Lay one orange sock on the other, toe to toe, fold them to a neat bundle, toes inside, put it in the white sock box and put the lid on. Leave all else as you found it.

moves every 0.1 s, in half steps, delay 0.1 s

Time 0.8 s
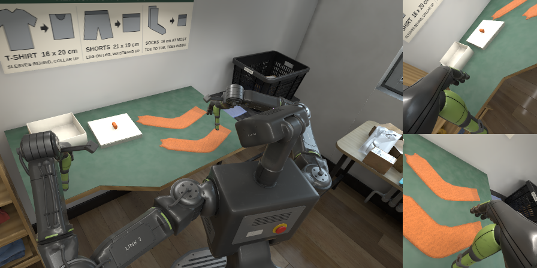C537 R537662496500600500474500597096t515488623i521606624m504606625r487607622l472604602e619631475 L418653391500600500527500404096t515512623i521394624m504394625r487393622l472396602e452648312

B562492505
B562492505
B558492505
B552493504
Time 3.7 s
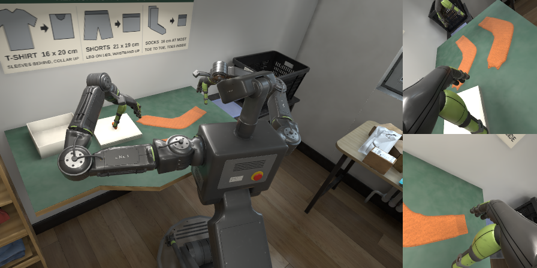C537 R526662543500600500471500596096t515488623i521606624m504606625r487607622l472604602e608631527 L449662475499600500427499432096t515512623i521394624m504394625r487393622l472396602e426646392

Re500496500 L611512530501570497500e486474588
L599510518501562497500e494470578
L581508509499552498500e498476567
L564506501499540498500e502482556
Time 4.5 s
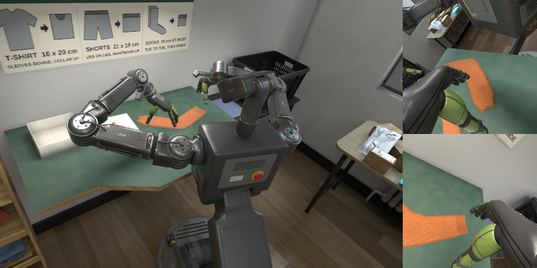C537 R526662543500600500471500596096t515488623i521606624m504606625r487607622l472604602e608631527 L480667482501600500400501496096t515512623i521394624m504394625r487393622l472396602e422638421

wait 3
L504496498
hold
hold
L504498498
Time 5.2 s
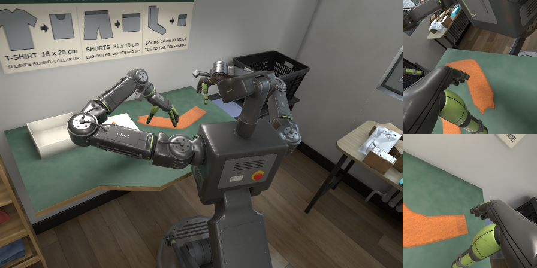C537 R526662543500600500471500596096t515488623i521606624m504606625r487607622l472604602e608631527 L480666482501600500400501496096t515512623i521394624m504394625r487393622l472396602e422638421

hold
Rt500503501i500497501m500496500r500497500l500498501 Lt500497501i500503501m500504500r500504500l500502501
R508502494500504500500t500512501i500488501m500488500r500488500l500491505 L509506500t500489501i500512501m500512500r500512500l500509505
R516506491500510500500m500488500r500488500l500492504 L517516503t500488501m500512500r500512500
R526514484500518500500t500512500i500489500m500488500r500489500l501493503 L530532508t500488500i500511500m500512500r500512500l501507503
R533522476500526500500t500511500i500489500m500488500r500488500l501489503e508494498 L543546511t500489500i500511500m500512500r500512500l501511503
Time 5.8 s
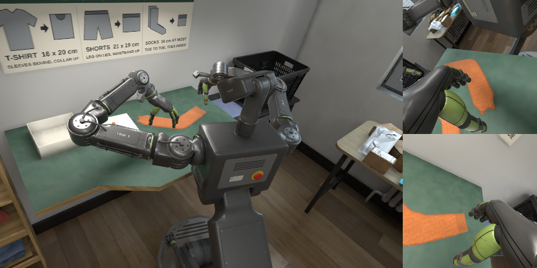C537 R528663542500600500475500597082t515498625i521595626m504596625r488596622l472597606e608631527 L481668482501600500400501495082t515502625i521405626m504404625r488404622l472403606e422638422

R539526471500532500500t500513500i500488500m500488500r500488500l500487502e511480495 L549552511t500488500i500512500m500512500r500512500l500512502
R543528469500534500500t500513500i500489500m500488500r500488500l499490500e514466491 L549552511t500487500i500511500m500512500r500512500l499511500
R544530467498536501500t500511500i500490500m500490500r500490500l499494499e512458488 L539542508t500489500i500510500m500510500r500506500
R545528468498536501500i500496500m500498500r500494500l500498499e507458486 L527528505t500497500i500505500m500505500r500505500l500502499
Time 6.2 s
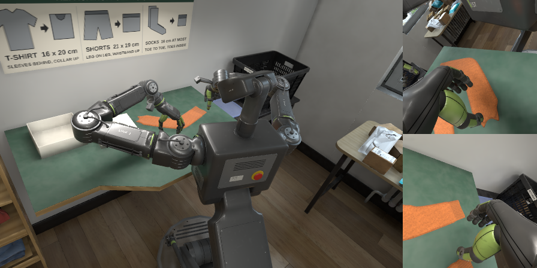C537 R535669536500600500497500600053t515513624i521581626m504581625r488582622l473580610e611627526 L491679485501600499400501496053t515488625i521419626m504419625r488419622l473419610e423639429

R545528468499536498500t500499500i500497500m500498500e502458486 L516514501502500499500t500498500i500503500m500503500r500504500l500502500
R545528468499536498500t500506499i500494499m500497499r500499500l500498500e500458485 Li500502500
R544528467500534500500t501520496i500487498m500492499l500499500e499458483 L502498499t500491499i500506499m500503499
R545528468498534501500t500504500i500498500m500499500e496458482 Lt500498500i500502500m500501500
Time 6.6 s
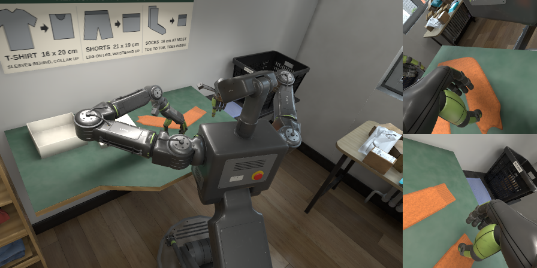C537 R545675529500600499524501597041t515519624i521574625m504576625r488576622l473578609e612618523 L495684486501600500400501496042t515483625i521425626m504425625r488425622l472422609e423640431

R543528469497534499500t500494501i500505501e492464484 L502498499i500499500
R539526471499532498500e492472488 Lm500499500
R531520477500526500500e492478488 Li500498500
R522510485500518500500e496482491
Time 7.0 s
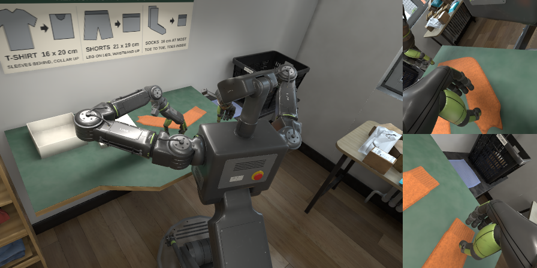C537 R553682523499600499547501588037t515521624i521573626m504574625r488575622l473577609e611610519 L495684486501600500400501496039t515480624i521427625m504426625r488425622l472423609e423640431

R514504491t500499500e497490495
hold
R502500499
hold
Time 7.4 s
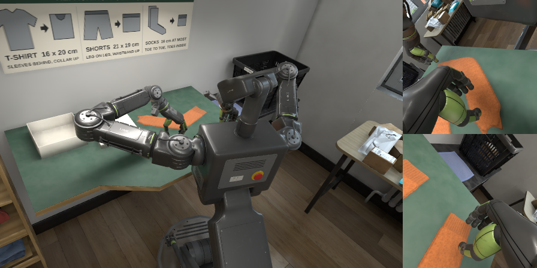C537 R556684521499600499554501584040t515520624i521574626m504574625r488575622l473577609e610608518 L495684486501600500400501496040t515480625i521426625m504426625r488425622l472423609e423640431

hold
R503512501 L504512500
R504532505498500501500 L506532504
R505548506 L507548506
R505554506 L509554505
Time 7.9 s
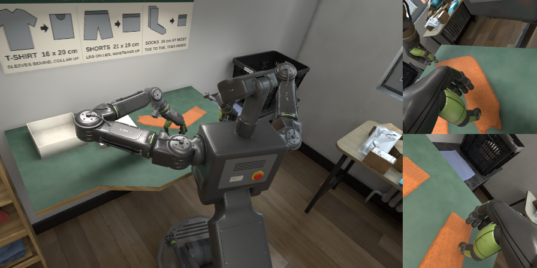C537 R556687521499600498554502584040t515520624i521574626m504574625r488575622l473577609e610610519 L495687486501600500400501496040t515480625i521426625m504426625r488425622l472423609e423641432

R503548503 L507548501
R504536500 L503536501
R504518498 L502522499
R503508497i500501500 L501514497
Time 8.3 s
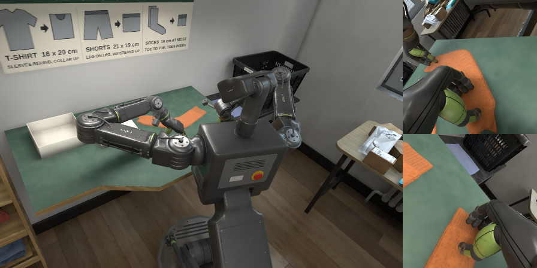C537 R557697523499600499554502584039t515519624i521573625m504574625r488575622l473577609e608616522 L496698487501600500400501496040t515480624i521426625m504426625r488425622l472423609e423645433

L502510499m500500501
R502506499 L500508500
Ri500501500 L500508500500500500500m500499501
Rm500501501
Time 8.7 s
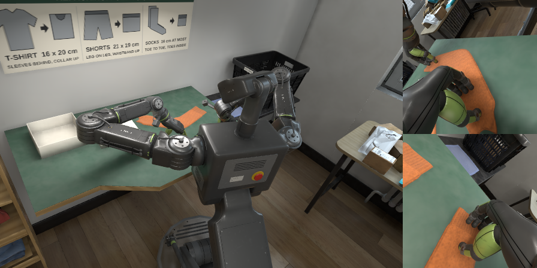C537 R557697522499600499554501584040t515520624i521574625m504574625r488575622l473577609e608616522 L496698487501600501400501495040t515481624i521426625m504426625r488425622l472423609e423645433

hold
hold
R501506497t500505500i500496500m500496500r500495500l500495500 L502508499t500495500i500505500m500505500r500505500l500505500
R500506496 L504508500
R499506494m500496500r500495500l500495500 L506508499i500505500m500505500r500505500l500505500
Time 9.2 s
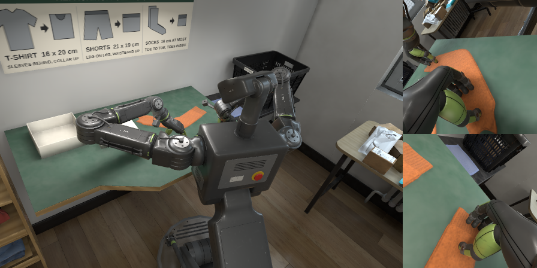C537 R557697522499600499554501584037t515521624i521573625m504573625r488573622l473574609e607616522 L496697487501600501400501495038t515481625i521428625m504428625r488428622l472426609e423645433

R499506494t500505500i500496500m500496500r500495500l500495500 L506508499t500499500i500505500m500505500r500505500l500505500
R499506494i500496500m500496501r500495500l500495500 L506508499i500505500m500505500r500505500l500505500
R499506494t500504500i500496500m500496501r500495500l500495500 L506508499i500505500m500505500r500505500l500505500
R499506494t500505500i500496500m500496500r500495500l500495500 L504508500i500505500m500505500r500505500l500505500
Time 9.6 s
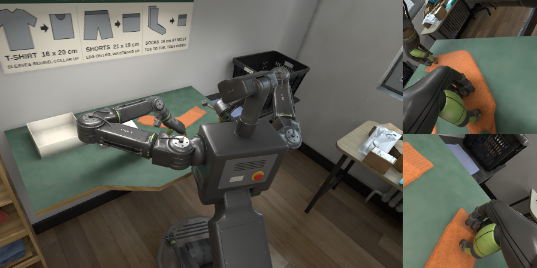C537 R556697521499600499554501584029t515525625i521570625m504568625r488566622l472568609e607616522 L497697487501600501400501495034t515482625i521433626m504434625r488434622l472432609e423645434

R499506494t500505500i500496500m500495500r500495500l500495500 L504508500i500506500m500505500r500505500l500505500
R499506494t499505500i500495500m500495500r500494500l500495500 L504508500i500506500m500505500r500505500l500505500
R497506495t499505500i500495500m500496500r500494500l500495500 L506508499i500506500m500505500r500505500l501505500
R497506495t499505500i500495500m500496500r500494500l500495500 Li500507500m500505500r500505500l501505500
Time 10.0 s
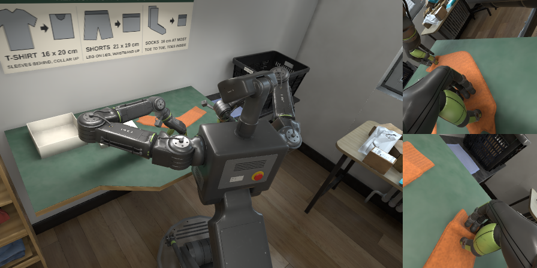C537 R556697520499600499554502584019t516530625i521565625m504562625r488559622l472562609e606616522 L499697487501600501400501495029t515482625i521438626m504440625r488441622l472438609e424645435

R499506494t500505500i500495500m500496500r500494500l500495500 L504508498i500507500m500505500r500505500l500505500
R499506494t500506500i500495500m500496500r500494500l500495500 L504508498i500502499m500505500r500506500l500505500
R499506494t500506500i500495500m500496501r500494500l500494500 L504508498t500499500m500505500r500506500l500505500
R499506494t499506499i500494500m500496500r500494499l500494500 L504508498m500505500r500506500l500505500
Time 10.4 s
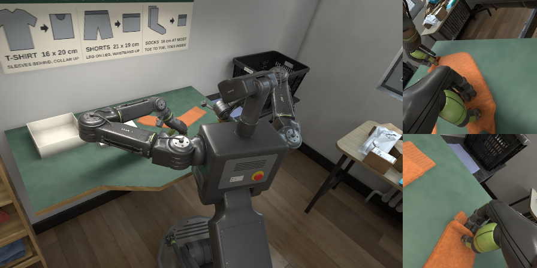C537 R555697519499600499554502584009t516535625i521560626m504557625r487552622l472555609e605616522 L500697487501600501400501495022t515481625i521443626m504446626r488447622l472445609e424645436

Rt499507499i500494500m500495500l501495500 L506508499m500505500r500505500l500505500
Rt499507500i500494500m500495500 Lm500505500
R501506497i500497499m500495500 Lt501484498i500503499m500501499r500499499l501500500
Rt500502499i500498499m500494500 Lt503468492i499511496m500504497
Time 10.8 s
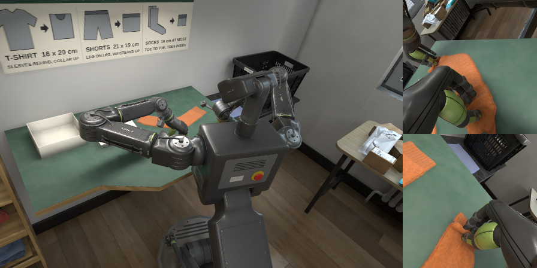C537 R555697519499600499554502584001t515538626i521555627m504553626r487547621l473549609e604616522 L500697487500600501400500495021t514483625i521443625m504452625r487453622l472450609e424645437

R501506497t500506498i500495499m500498499 L500504500t505456484i499518492m501508495r500499500l500500499
R500492496t501521492i499487496m500495497 L503488501t505464483i499518492m501510495r500501500l500502500
R499474494t504536484i498480492m501492495 L503470501498500501500t504470485
R497452497502500499500t506544475i498476488m501488493 L503450503t504470485i498518492m500511495
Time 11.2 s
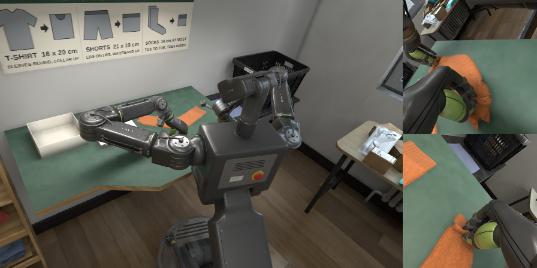C537 R554696518499600498554502584000t515539626i521554626m504552626r487547621l473549609e604615522 L500696488501600501400501495000t516463622i521449623m505453624r487452621l472450609e424645437

R494438501 L501434506498500501500t504468484i499519492m501511495
R484426508 L491424515e503470507
R472420520e498458477 L481420526t504466483i498520491e507466510
R458426533500502500500i498476488e480450467 L466426540i499522490e509472514
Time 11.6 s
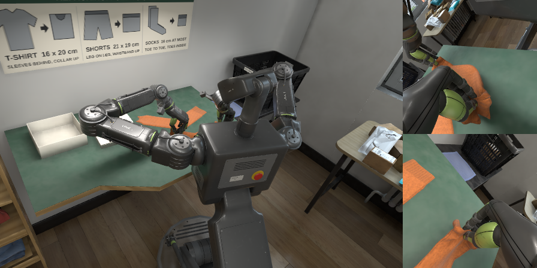C537 R551682520500600499554501584000t513542625i521553626m503553626r487547621l473549609e606609519 L499682490500600500400500495000t515463622i520449625m503455624r487453621l473451609e425640438

R445438543e465462472 L450438549498502501500t505466482e508482518
R437458549502502499500 L438458557500504500500t504466482i497523488e507492519
R438478548502504499500 L436478558500504500500i497524488e507496521
R452492540 L448492546
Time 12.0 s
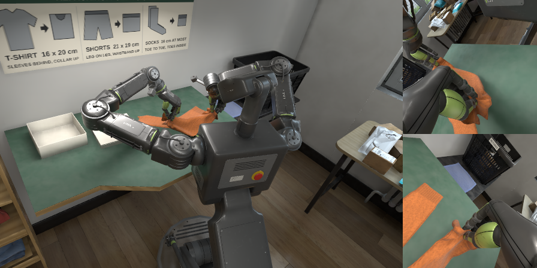C537 R539670529500600499556501583000t513542625i521553626m503553626r487547621l473549609e599601514 L487670502501600499400501497000t517460622i522448626m503455625r487453621l473451609e426636441

R470498525501502502500 L467496528501502502500
R489498509 L486498513
hold
hold
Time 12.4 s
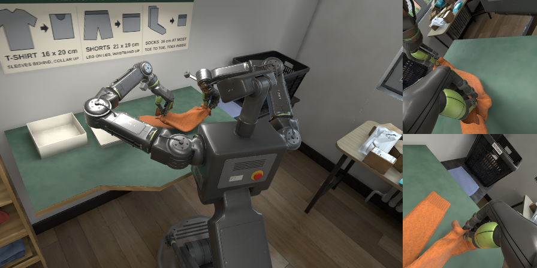C537 R533670534500600499557501582000t513542625i521553626m503553626r487547621l473549609e592603514 L480670507501600499400501499000t517460622i522448626m503455625r487453621l473451609e427636444

R502498499
hold
hold
hold
hold
